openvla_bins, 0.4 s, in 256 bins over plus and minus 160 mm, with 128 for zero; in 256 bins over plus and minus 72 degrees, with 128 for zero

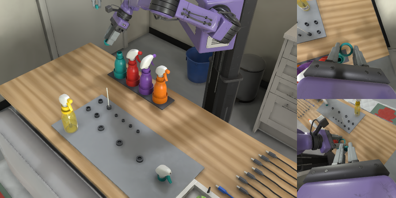R -238 -432 1372, 8 100 -5, -100 8 -4, 14. L -187 -280 1404, -56 74 37, -36 -62 70, 42. Base. Camera 945, 0 -74 -67

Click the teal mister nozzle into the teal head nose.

128 128 128 128 128 128 1 157 144 139 127 111 117 102 128 128 128
